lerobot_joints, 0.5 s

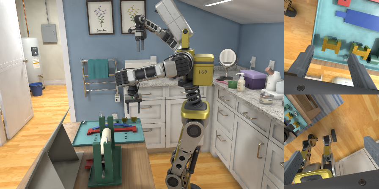R joints 125 50 -87 98 -62 115 -125, 380 -238 482, 0 0 -100, 0 -100 0, 110. L joints 79 14 -105 97 -103 74 16, 373 3 87, 0 0 -100, 94 34 0, 60. Torso joints 467. Base. Camera -62 1388 635, 25 -93 -28, -97 -25 -2
{"right_j1.pos": 124.7, "right_j2.pos": 50.1, "right_j3.pos": -86.8, "right_j4.pos": 98.0, "right_j5.pos": -61.7, "right_j6.pos": 115.3, "right_j7.pos": -125.0, "right_grip.pos": 100, "left_j1.pos": 78.9, "left_j2.pos": 14.4, "left_j3.pos": -105.0, "left_j4.pos": 97.4, "left_j5.pos": -103.4, "left_j6.pos": 74.1, "left_j7.pos": 16.4, "left_grip.pos": 55, "t1.pos": 466.6, "forward.pos": 0.0, "left.pos": 0.0, "turn_left.pos": 0.0}

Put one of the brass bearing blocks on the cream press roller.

{"right_j1.pos": 124.7, "right_j2.pos": 50.1, "right_j3.pos": -86.8, "right_j4.pos": 98.0, "right_j5.pos": -61.7, "right_j6.pos": 115.3, "right_j7.pos": -125.0, "right_grip.pos": 100, "left_j1.pos": 75.6, "left_j2.pos": 13.2, "left_j3.pos": -107.0, "left_j4.pos": 93.9, "left_j5.pos": -106.1, "left_j6.pos": 71.4, "left_j7.pos": 15.6, "left_grip.pos": 47, "t1.pos": 466.7, "forward.pos": -0.1, "left.pos": 0.0, "turn_left.pos": 0.0}
